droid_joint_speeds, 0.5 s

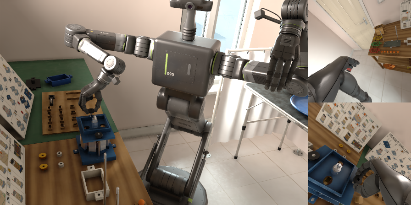R joints 109 58 -108 132 61 -99 118, 404 -273 155, 0 0 -100, 70 -71 0, 21, tips 16 28 124, 24 64 125, 7 64 125, -10 43 56, -22 41 50. L joints 111 61 -47 91 80 -115 24, 420 396 477, 0 0 -100, -100 0 0, 96, tips 15 12 123, 21 -106 124, 4 -106 125, -13 -107 122, -28 -104 102. Torso joints 273. Base. Camera 1345 381 816, -82 -32 -47, -40 91 8

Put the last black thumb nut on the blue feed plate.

[-0.03, -0.01, -0.03, 0.04, -0.08, -0.02, 0.05, 0.93, 0.000, 0.000, 0.000, 0.000, 0.000, 0.000, 0.000, 0.000, 0.000, 0.000, 0.000, 0.000, 0.000, 0.000, 0.000, 0.00, 0.00, 0.00, 0.00, 0.00, 0.00, 0.00, 0.00, 0.000, 0.000, 0.000, 0.000, 0.000, 0.000, 0.000, 0.000, 0.000, 0.000, 0.000, 0.000, 0.000, 0.000, 0.000, 0.000, 0.000, 0.000, 0.000]
